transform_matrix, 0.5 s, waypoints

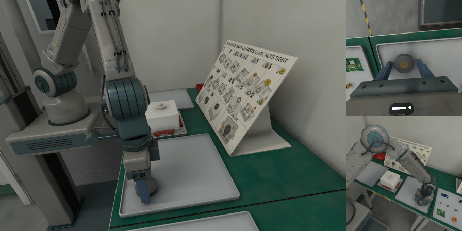R 384 -414 22, 0 0 -100, -1 100 0, 70. Base. Camera 447 -750 376, 6 88 -47, 99 -11 -9
matrix: -1.000 -0.012 0.004 0.384 -0.012 1.000 -0.005 -0.414 -0.004 -0.005 -1.000 0.022; gripper: 0.070
base: 0.000 0.000 0.000

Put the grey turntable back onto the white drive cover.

matrix: -1.000 -0.012 -0.003 0.385 -0.012 1.000 -0.011 -0.414 0.003 -0.010 -1.000 0.019; gripper: 0.030
